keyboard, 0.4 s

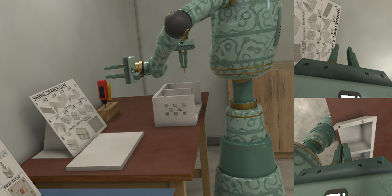R 153 212 1658, 1 100 2, -98 0 21, 6. L -188 185 1487, -100 1 7, -1 -100 0, 26. Base. Camera 1297, -2 21 98, 99 11 0

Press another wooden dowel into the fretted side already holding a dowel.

R> a1 f74 s32 x6
